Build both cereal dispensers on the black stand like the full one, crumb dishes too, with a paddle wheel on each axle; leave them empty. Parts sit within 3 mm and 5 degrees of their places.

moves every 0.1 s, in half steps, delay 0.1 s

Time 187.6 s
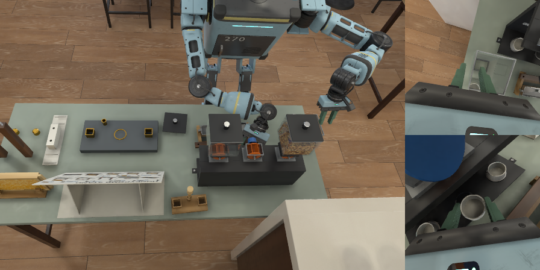C560 R572786391464568436412500548054e518747452 L653754418503595469400500491031e706708489

hold
R499500502
hold
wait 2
R502512485
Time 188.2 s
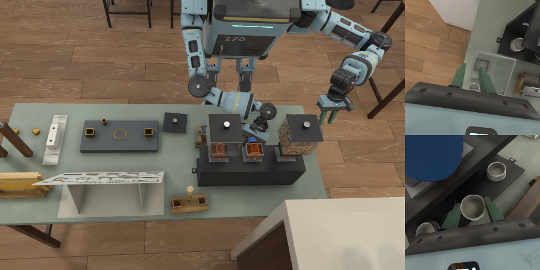C560 R572786391464568436412500548054e518747452 L653754418503595469400500491031e706708489

R505524473
R505528465
R504530463
R504522463
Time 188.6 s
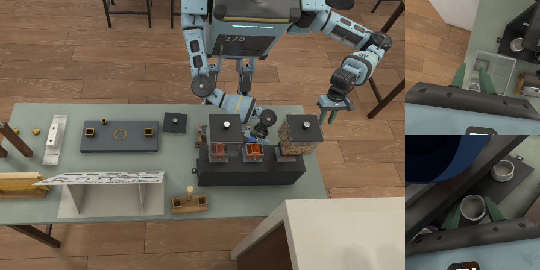C560 R573792384464568436413500549054e523746453 L653754418503595469400500491031e706708489

R502512466
R500504474
R497502482507504500500
R497504486
